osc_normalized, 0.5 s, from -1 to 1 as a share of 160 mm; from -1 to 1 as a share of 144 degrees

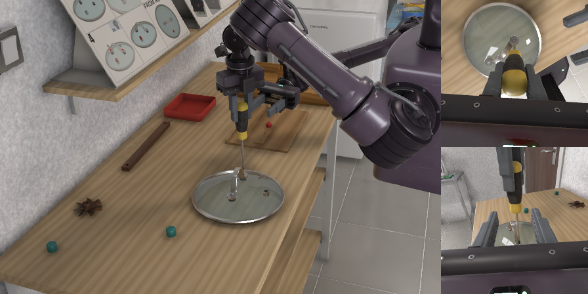R 483 -101 194, 8 99 -6, 100 -9 0, 46. L 493 -6 219, 0 0 -100, -56 -83 0, 28. Base. Camera -89 1085 830, 44 -75 -49, -87 -49 -4

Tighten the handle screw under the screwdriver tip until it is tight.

[0.000, 0.000, 0.000, 0.000, 0.000, 0.000, 0.16, 0.003, 0.000, -0.045, 0.000, 0.001, 0.043, 1.00, 0.000, 0.000, 0.000]
